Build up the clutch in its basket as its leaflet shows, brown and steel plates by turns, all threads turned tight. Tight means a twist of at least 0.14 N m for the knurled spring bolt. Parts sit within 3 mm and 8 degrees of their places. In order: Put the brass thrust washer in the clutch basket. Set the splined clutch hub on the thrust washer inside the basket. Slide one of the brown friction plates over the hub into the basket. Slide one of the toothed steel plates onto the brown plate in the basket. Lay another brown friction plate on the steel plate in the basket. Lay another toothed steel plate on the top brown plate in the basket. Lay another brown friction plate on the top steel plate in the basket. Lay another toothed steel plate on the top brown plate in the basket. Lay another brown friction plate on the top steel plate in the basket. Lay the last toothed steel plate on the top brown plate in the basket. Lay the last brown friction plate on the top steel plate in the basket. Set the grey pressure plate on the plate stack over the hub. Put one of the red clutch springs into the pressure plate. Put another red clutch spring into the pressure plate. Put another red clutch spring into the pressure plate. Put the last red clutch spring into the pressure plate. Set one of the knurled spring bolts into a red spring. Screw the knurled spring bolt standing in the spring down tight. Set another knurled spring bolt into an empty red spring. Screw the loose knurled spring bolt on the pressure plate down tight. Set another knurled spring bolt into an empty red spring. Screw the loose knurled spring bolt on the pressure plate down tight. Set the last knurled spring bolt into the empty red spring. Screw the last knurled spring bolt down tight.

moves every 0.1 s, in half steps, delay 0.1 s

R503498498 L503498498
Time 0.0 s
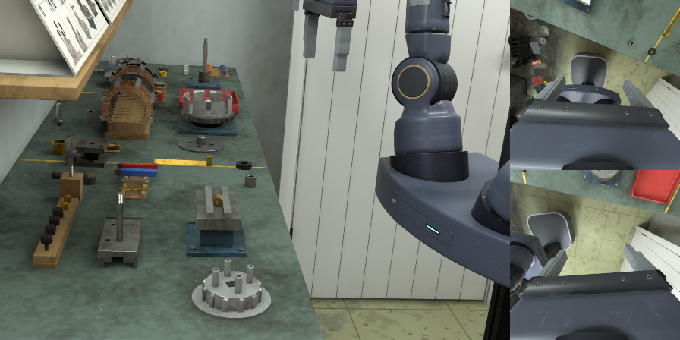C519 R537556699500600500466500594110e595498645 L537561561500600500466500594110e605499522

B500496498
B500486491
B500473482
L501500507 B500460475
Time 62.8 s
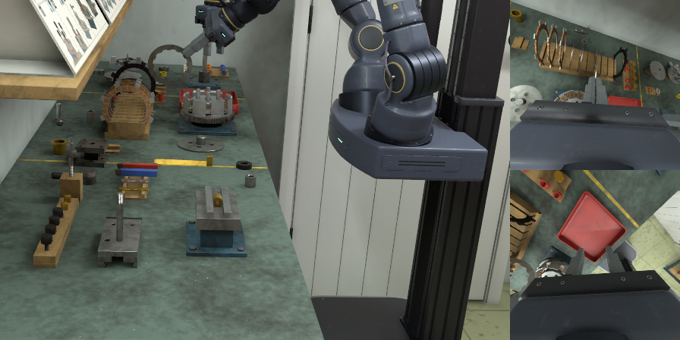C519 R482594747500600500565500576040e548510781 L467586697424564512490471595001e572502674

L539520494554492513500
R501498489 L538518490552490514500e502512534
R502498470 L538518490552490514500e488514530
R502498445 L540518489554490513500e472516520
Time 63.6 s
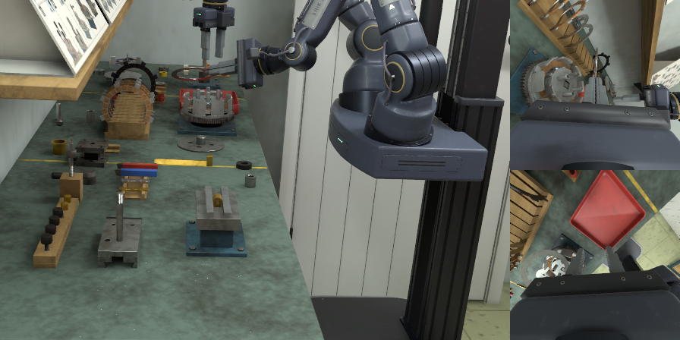C519 R482593727500600500565500576040e542512774 L483595693410526536491410543001e568507684

R503498401 L540516486552486514500e427558530
R501496399 L537516486547486514500
R500496398e463522440 L532512485537486511500
R502506409e466524445 L522508490526490507500
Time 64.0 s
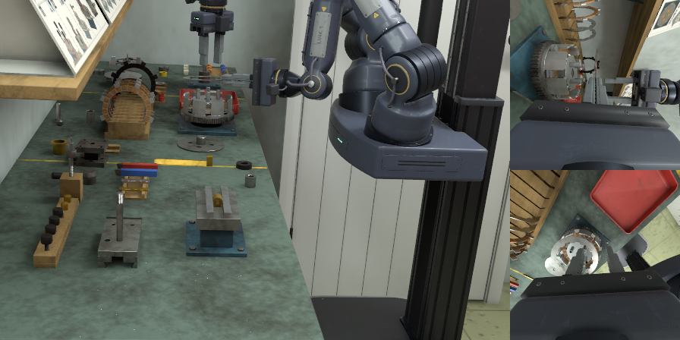C519 R482593706500600500564499577040e535514762 L491599690405505532498400508001e553518689

R503520431
R503530459 L503498500502500503500
R502532483
R502526496
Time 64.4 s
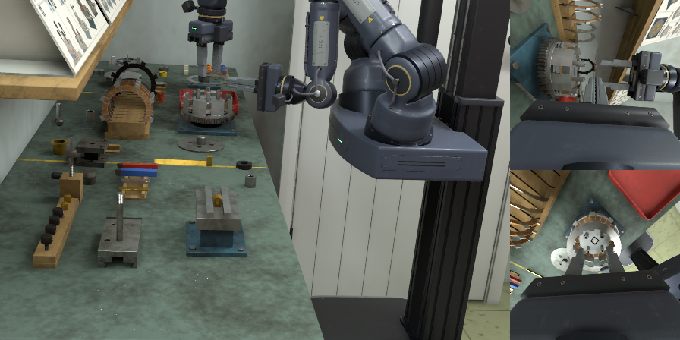C519 R482598693500600500564499577040e529519752 L493599689404500529500400500001e548523690

hold
hold
R501498502
hold
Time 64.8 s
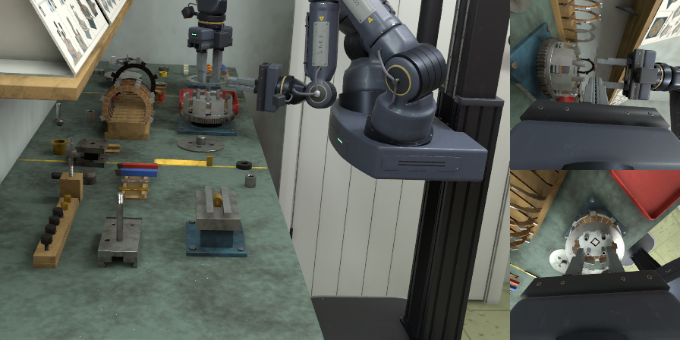C519 R482601693500600500564500577040e528520752 L493599689404500529500400500001e548523690

hold
hold
L501500502
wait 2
L503498500
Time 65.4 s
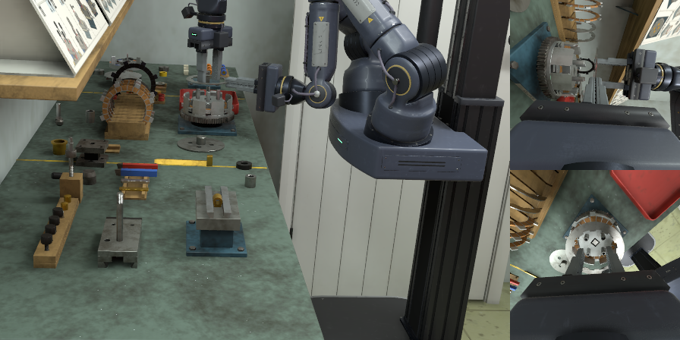C519 R482601693500600500564500577040e528520752 L493600690404500529500400500001e548524691

hold
R502498499501500502523
hold
R503498500
R501498502500498500500
hold
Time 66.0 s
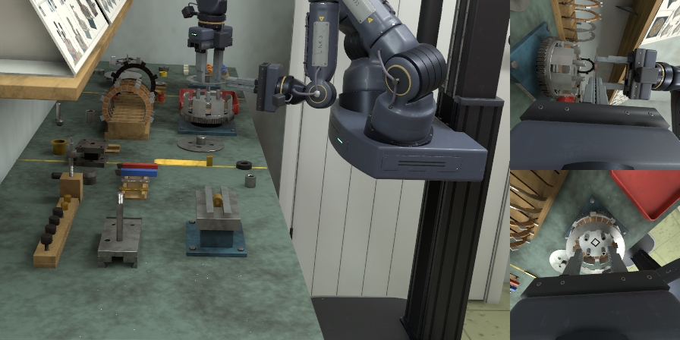C519 R482600693500600501564500577054e528520752 L493599690404500529500400500001e548524691

hold
hold
hold
L504498499500500500517
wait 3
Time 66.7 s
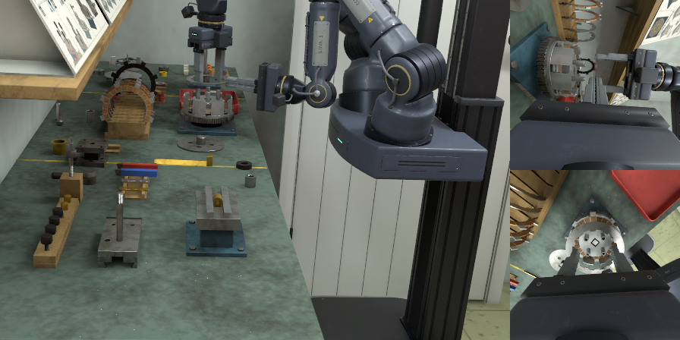C519 R482600693500600501564500577060e528520752 L493599690404500529500400500001e548523691

hold
hold
L507500497
L518500493
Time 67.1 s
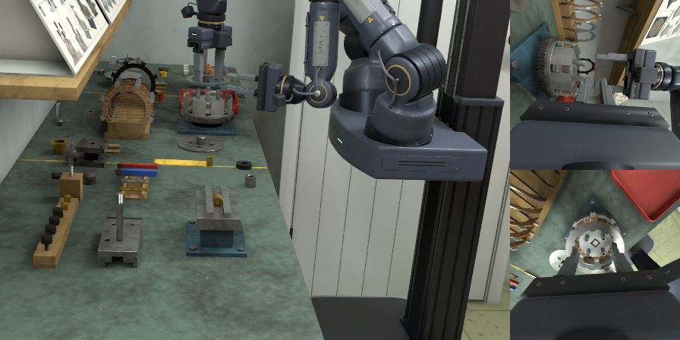C519 R481600693500600501563500577060e528520752 L493599690404500529500400500018e548523691

R503506500500502500500 L527498492
R503522500498504501500 L529498492
R503534500498504501500 L523498494
R503538500500504500500
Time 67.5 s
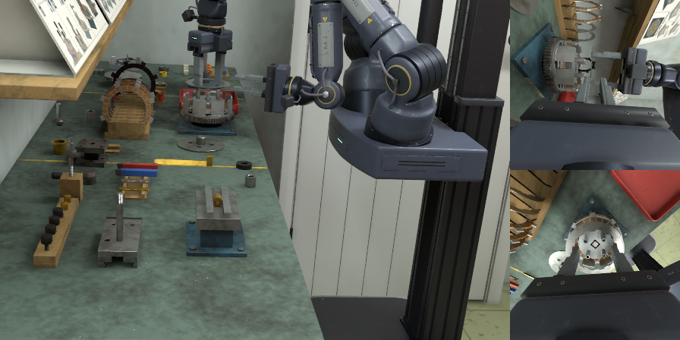C519 R481603693500600500565500576060e528520752 L498599688404500529500400500018e548524691

R503534500
R503528500
R502518499
hold
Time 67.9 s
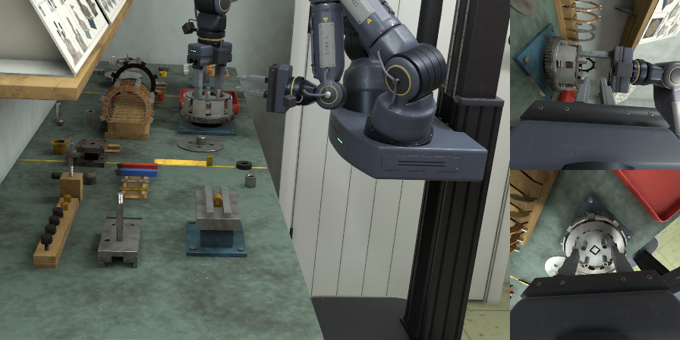C519 R482611693500600500566500575060e526522751 L499599688404500529500400500018e547524691

hold
R503498500
hold
R502498499500500500490
R502498499
hold
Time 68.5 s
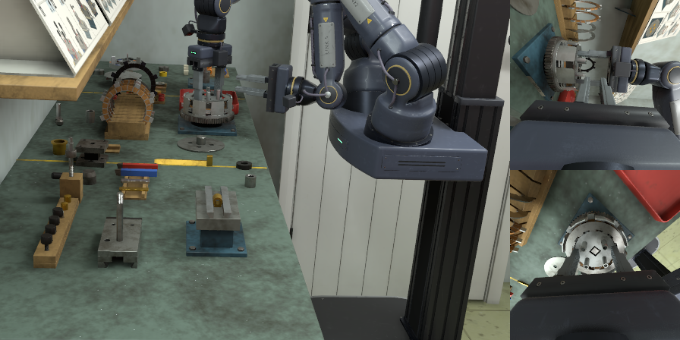C519 R482611693500600500566500575060e525522751 L499599688404500529500400500018e547524691

hold
hold
hold
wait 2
R501480502500500500490 L490496497489504496500
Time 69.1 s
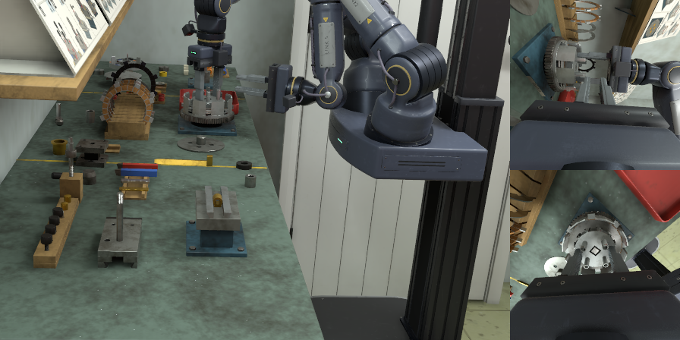C519 R482611693500600500566500575050e525522751 L499599688404500529500400500018e547524691

R501460504 L476490496474506493500e540458486
R503450523 L467486493461508490500e559442481
R505450547 L463486492456510487500e567438472
R505460573 L461490490452510485500e563446470
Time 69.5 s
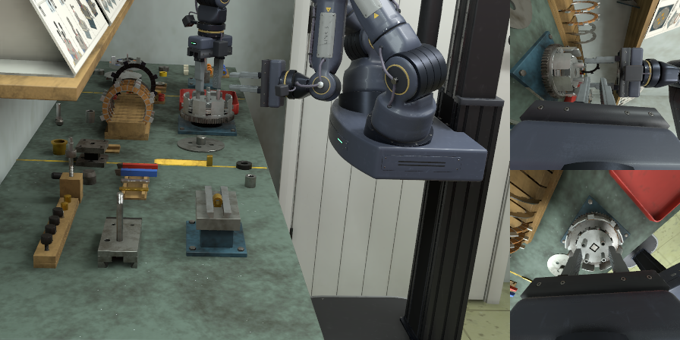C519 R482605695500600500566500575050e528520753 L494598687406510532496402517018e555517689

R504472589e531480565 L463494489452508485500e557458475
R505480599 L466498489450508486500e549468484
R505482596 L468500489452510485500e538478490
R505480593500500500500 L469502487452510485500e532486495
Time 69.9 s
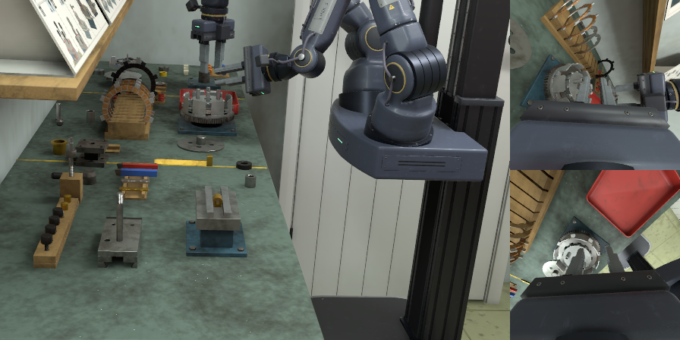C519 R482598714500600500566500575040e535515766 L486597685410531531488415552018e567507684

R506480590 L468504485450508486500e523492497
R505486567 L468504485452508485500e513496497
R503488546 L463502483452510485500e502496496
R502494522 L458502482452510485500
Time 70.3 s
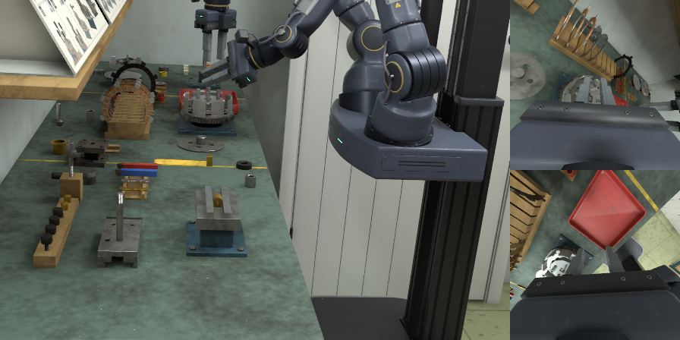C519 R483594732499600499566501575040e543511776 L478597682417551522485441579018e572505683

L449502482452510485500
L438500477453508486500
R503498498 L428498478454508488500
L425500480461506490500
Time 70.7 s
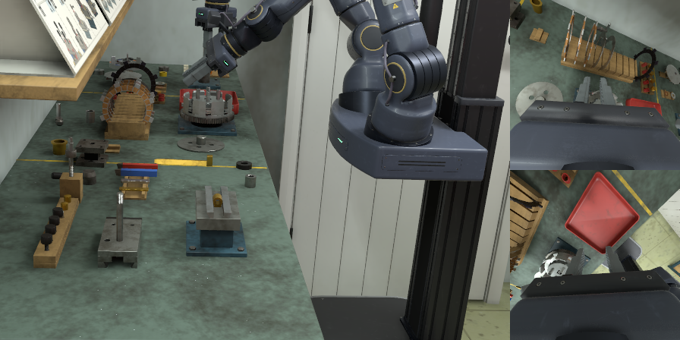C519 R483594735500600500566500575040e545511777 L466598678425566507487475596018e567505677

L424504482470506491500
L440516486482504494500
L454526491490502497500
R503498500 L465528497
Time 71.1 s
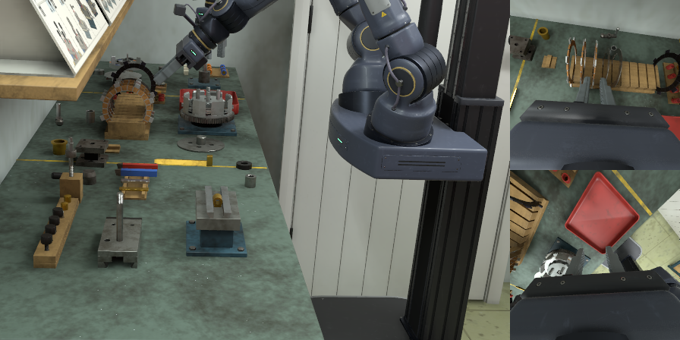C519 R483594735500600500566500575040e545511777 L450599675430571495490498600018e553509665

L475526497
L488514497
hold
L503498500
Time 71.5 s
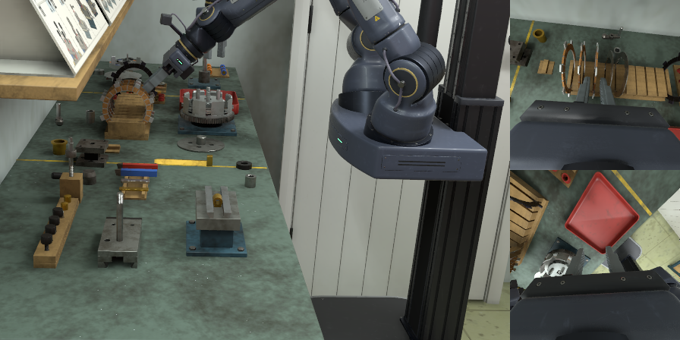C519 R483594735500600500566500575040e545511777 L444605674430571493491500600018e546514667

hold
L503500500500500500482
hold
L502498499
hold
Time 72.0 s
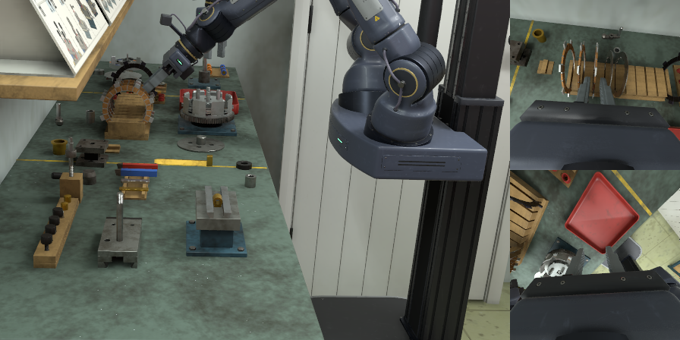C519 R483594735500600500566500575040e545511777 L444605674430571494491500600011e546514667

L502494499
L504474499
L510454500
L534438501
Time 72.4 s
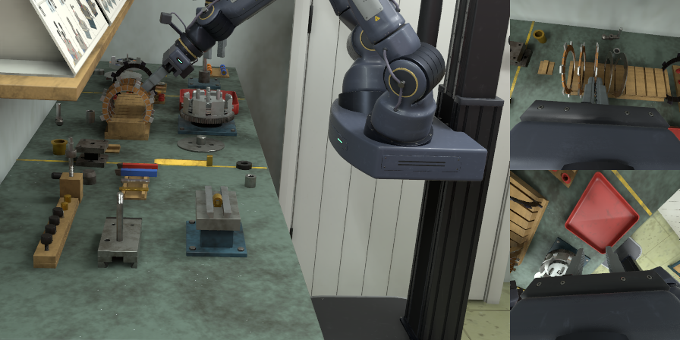C519 R483594735500600500566500575040e545511777 L444603674430571494491500600002e547513665

L562430504
L580426508504500502500
L584432509512498503500
L574454513527498504500
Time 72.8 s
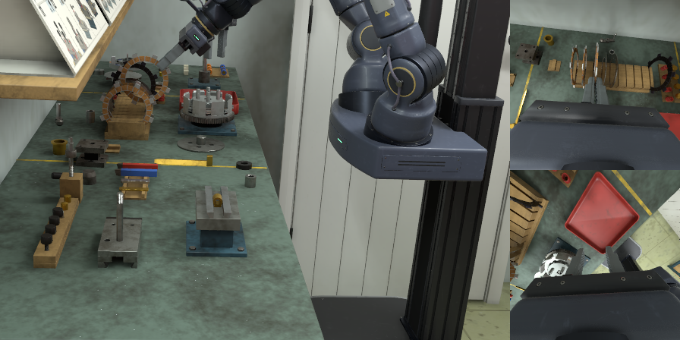C519 R483594735500600500566500575040e545511777 L455588675429570495491498600002e560504660

L561474518542496510500
L546494519550494514500
L540510522551494513500
L539516523553494512500
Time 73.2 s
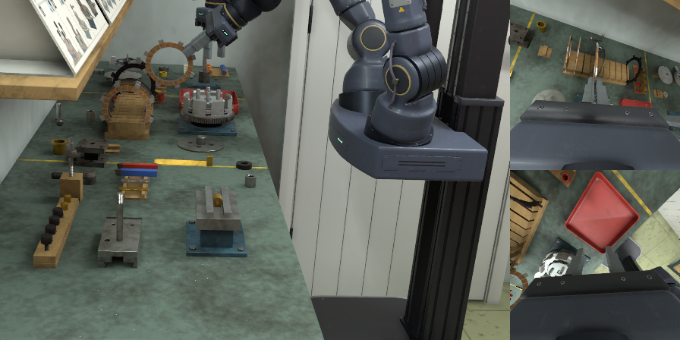C519 R483594735500600500566500575040e545511777 L469582679424564511489471595002e575498656

L537516521554492513500e511510578
L534516517554490513500e494514566
L535516515552490514500
L535518515552490514500
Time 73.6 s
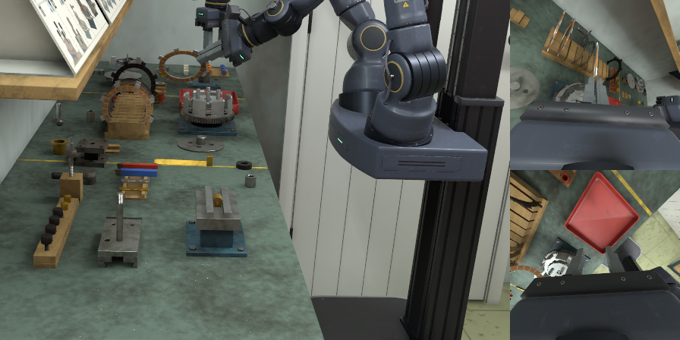C519 R483594735500600500566500575040e545511777 L476586684418549529488435575002e577499671

R502498496 L537520517552488514500
R502498480 L537522514554488513500e440534537
R502498460 L538524513554488513500e428546542
R499498434 L537528514552488514500e418560545
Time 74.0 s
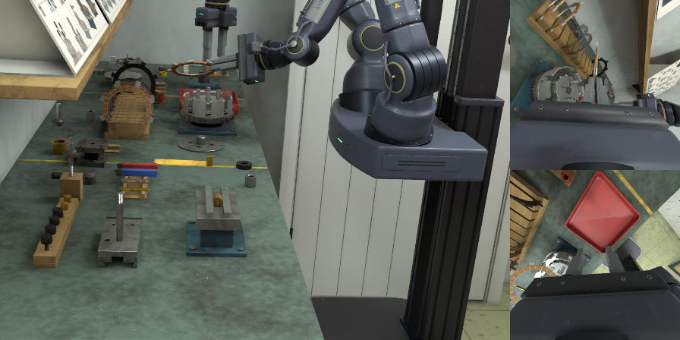C519 R483594733500600500566500575040e544511776 L484591687411527536491410543002e568505679

R498498412 L536532513550486514500e415572547
R499496403 L532530508541486513500e427572540
R500496400 L527524504532488511500e443564531
R500496400 L517512502518494506500e467538516
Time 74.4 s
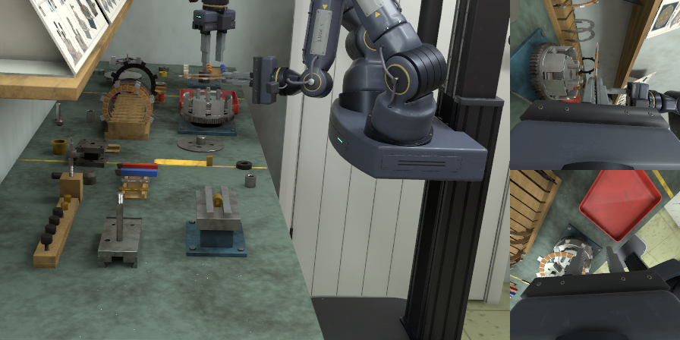C519 R482593716500600500566500575040e537513768 L491598690406505532497400508002e552519688

R500500400 L506502501e488514504
R500512420
R500526446
R500532474
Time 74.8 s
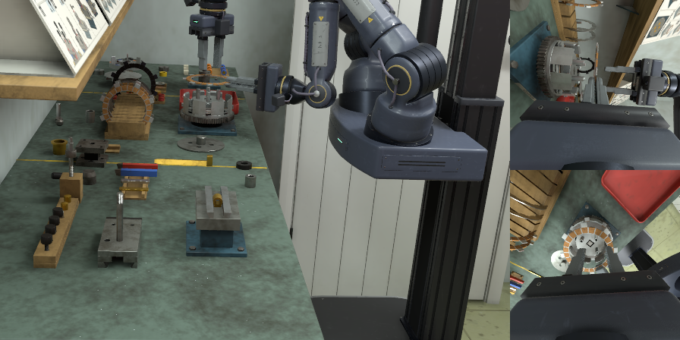C519 R482594696500600500566500575040e530517755 L493599690405500530500400500002e548523690

R501530492
R503518500
hold
hold
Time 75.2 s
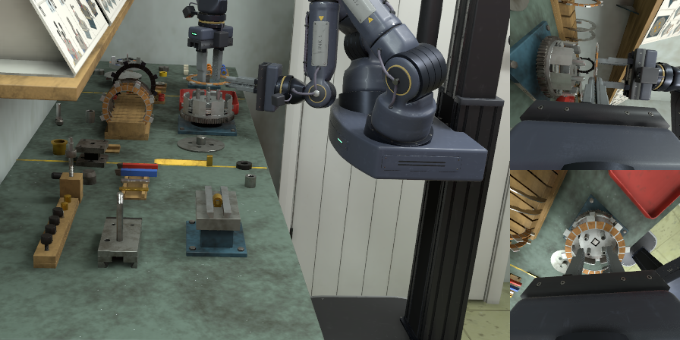C519 R482600693500600500566500575040e528520752 L493599690405500530500400500002e548523690

hold
R503498500500498500529
hold
R502500499500500500500
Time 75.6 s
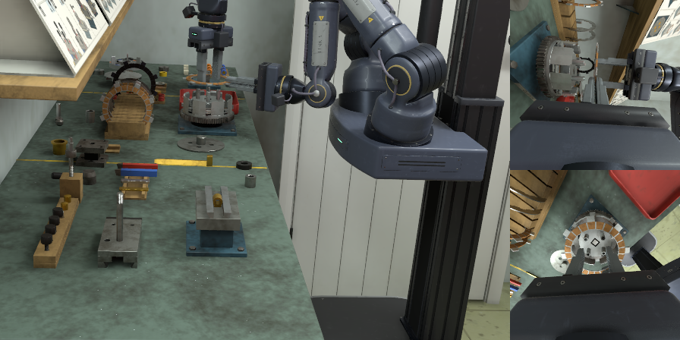C519 R482600693500600500565500576041e528519752 L493599690405500530500400500002e548523690

hold
hold
R503498500 L503498500501500502500
hold
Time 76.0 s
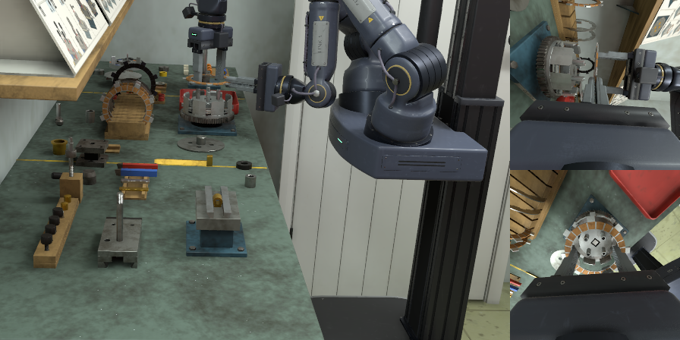C519 R482601693500600500565500576066e528520752 L493599690405500530500400500002e548523690

hold
hold
L502500499500500500516
hold
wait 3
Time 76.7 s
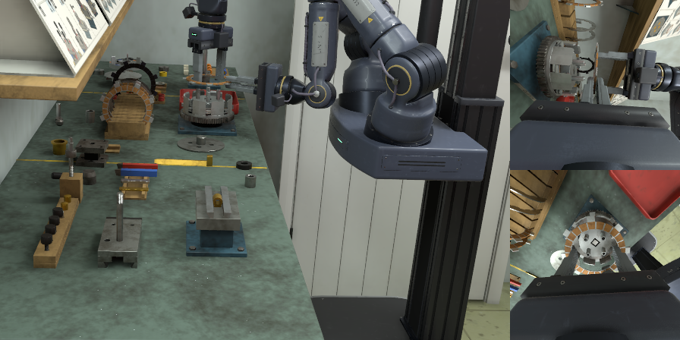C519 R482601693500600500565500576066e528520752 L493599690405500530500400500013e547523690

hold
L509498498
L521498494
R500506500 L529498492
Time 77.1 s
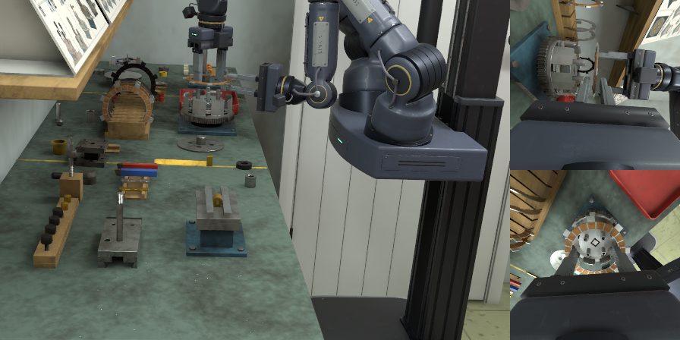C519 R482601693500600500565500576066e528519752 L494599689405500530500400500018e547524690

R500522500 L529498492
R501534502 L521498494
R501538502 L510500497
R501534502
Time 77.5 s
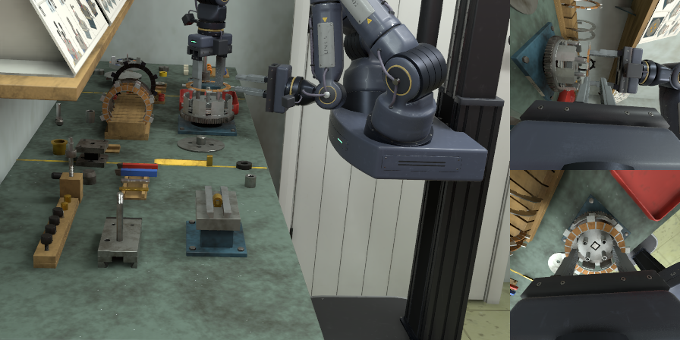C519 R481606693500600500565500576066e527521752 L499599688405500530500400500018e547524690

R503528500
R502516499500500500500
hold
R502500499 L502498499
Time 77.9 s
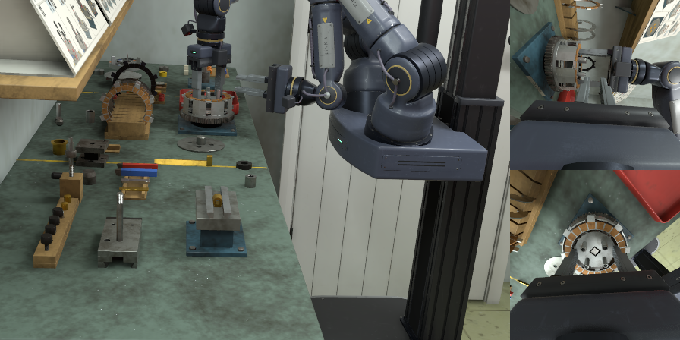C519 R481611693500600500566500576066e525523751 L499599688405500530500400500018e547525690

hold
hold
R503498500500500500490
hold
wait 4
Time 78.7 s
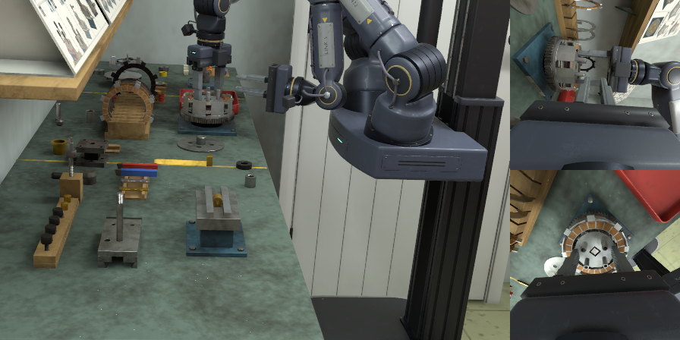C519 R482611693500600500566500576056e525523751 L499599688405500530500400500018e547524690

hold
hold
R502478499500500500484 L490496503488502497500
R501458504 L475490504474506493500e547454491
R502448529 L465486505463508489500e566438483
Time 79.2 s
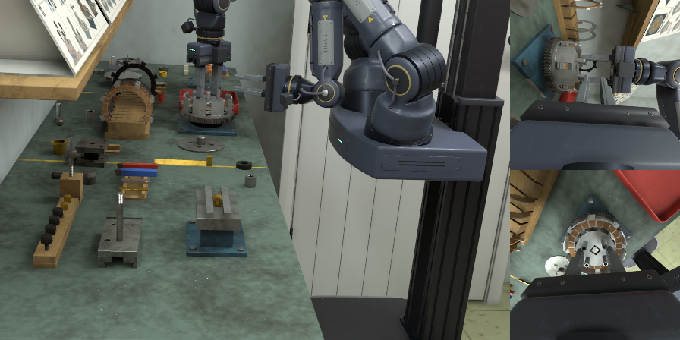C519 R481608693500600500566500576040e526522751 L497599688405503531499400506018e548523690

R503450559 L460486504453508486500e574436474
R505462583 L459488507450510486500e571444474
R505474599 L461492506449510484500e563456480
R504480604 L464496503449508484500e556468486
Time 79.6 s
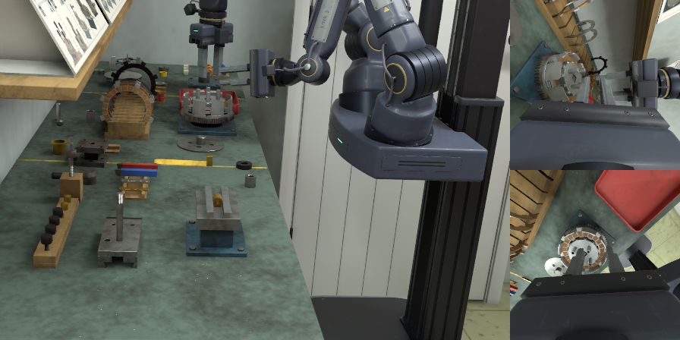C519 R482600707500600500566500576040e532517760 L488597690409523533491408539018e563511686

R504480602 L467498503452508485500e546480494
R504480604 L467498503452510485500e537486498
R505482596 L468498502452510485500
R504486576 L464498500450508486500
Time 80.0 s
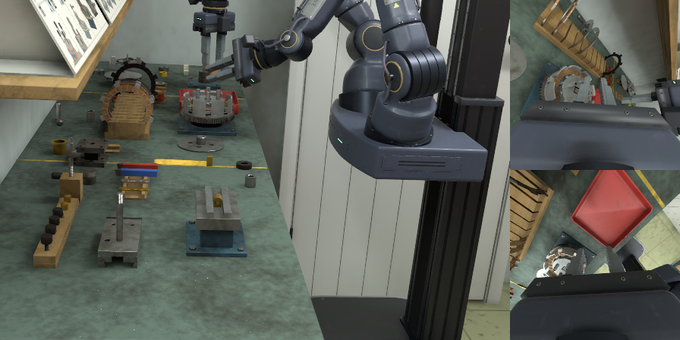C519 R482596730500600500566500576040e541512773 L480596691415544527486430570018e573505684

R504490550 L462500500450508486500
R503494526 L456502499450510486500
L449502497450510486500
L437504494453508486500
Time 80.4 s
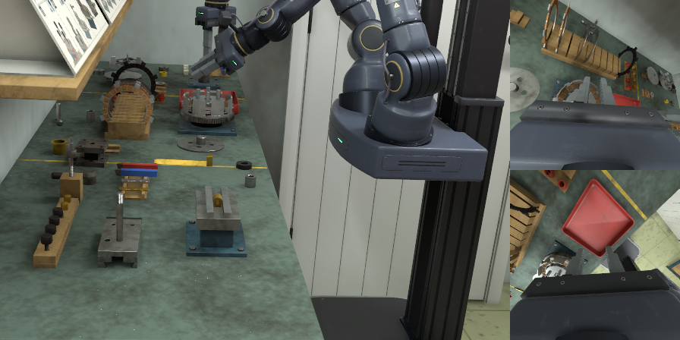C519 R482594739500600500566500576040e546511778 L470596691422561513486462592018e573505684

L427508495456508487500
L423514493463506489500
L425520493471506492500
L439526495482504494500
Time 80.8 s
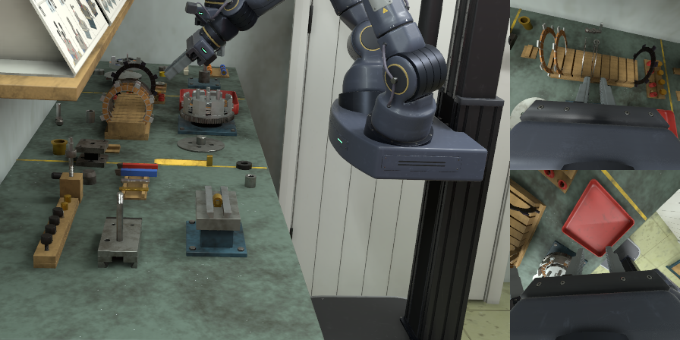C519 R482594739500600500566500576040e546511778 L456598690428569499489490599018e560509680

L455528495490502497500
L466528496
L475526497
L488514497
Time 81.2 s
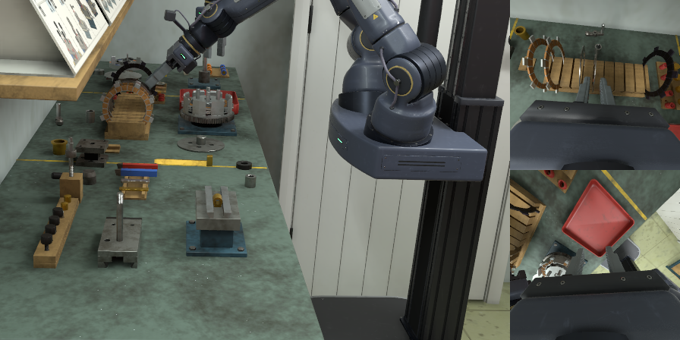C519 R482594739500600500566500576040e546510778 L444605689430571493491500600018e549517680

L497502500
L502498499
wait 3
L503498498500500500482
hold
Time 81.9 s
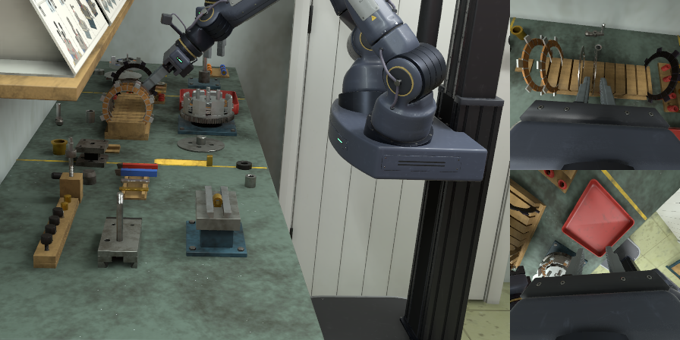C519 R482594739500600500566500576040e546510778 L443606689429571494491500600018e547519681

hold
hold
hold
hold
L503486500
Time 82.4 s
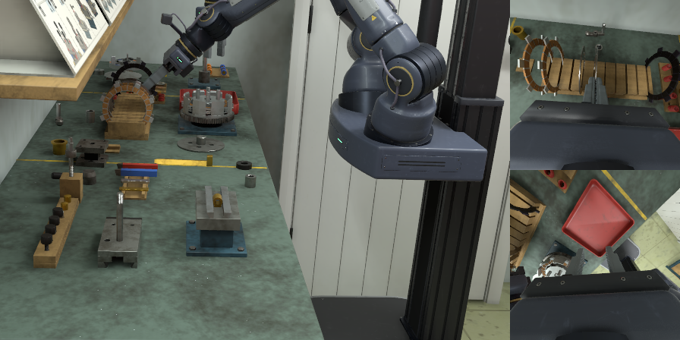C519 R482594739500600500566500576040e546510778 L443606689430571493491500600001e547519681

L504464499
L520444499
L547432501
L572428504503500500500e567444472
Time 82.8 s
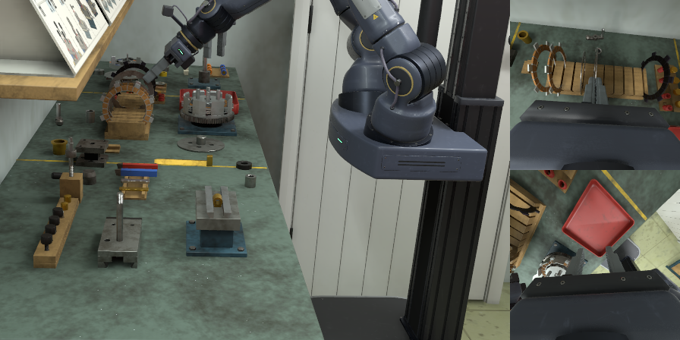C519 R482594739500600500566500576040e546510778 L444600689429571493491500600001e550515678

L586428505507500502500e579444468
L581448505519498505500
L569474506535496508500
L555496505547496511500
